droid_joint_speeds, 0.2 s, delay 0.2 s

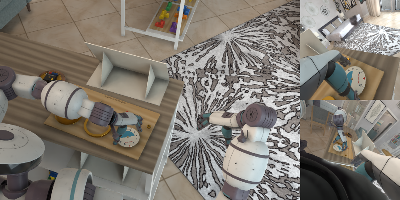R joints 16 74 69 94 110 -115 -43, 418 -698 1083, 0 1 -100, 64 77 1, 119, tips 21 -14 152, 30 130 154, 6 130 154. L joints 132 2 -89 112 61 -73 68, 515 -338 911, 1 -1 -100, -66 75 -1, 117, tips 21 12 152, 33 -123 156, 9 -128 155. Torso joints 280. Base. Camera -320 -405 2143, 65 -2 -76, 4 -100 6

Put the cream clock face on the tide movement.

[0.00, 0.00, 0.00, 0.00, 0.00, 0.00, 0.00, 0.00, 0.000, 0.000, 0.000, 0.000, 0.000, 0.000, 0.000, 0.000, 0.000, -0.04, 0.00, -0.03, 0.01, -0.06, 0.01, 0.02, 0.01, 0.000, 0.000, 0.000, 0.000, 0.000, 0.000, 0.000, 0.000, 0.000, 0.000, 0.000, 0.000, 0.00]
